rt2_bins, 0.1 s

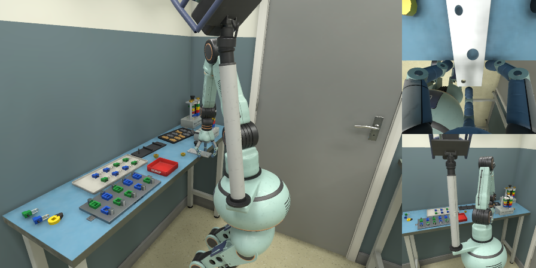R 215 -198 10, 0 0 -100, -51 -86 0, 70, tips 0 -43 147, 37 22 146, -37 21 146. Base. Camera -291 897 597, 41 -84 -36, -89 -45 3

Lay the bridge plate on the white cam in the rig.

0 128 128 128 128 128 128 155 128 126 127 128 128 128 128 128 127 128 128 128
